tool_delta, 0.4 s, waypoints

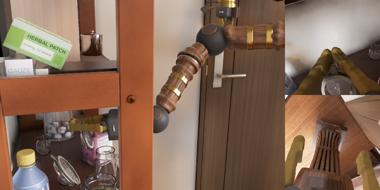R 307 96 1137, 0 100 0, 62 0 78, 100. L -175 276 730, -100 6 -3, -3 0 100, 0. Camera 429, 0 26 97, 100 0 0

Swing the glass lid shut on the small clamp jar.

R500500500500500500500 L506500480500498499501
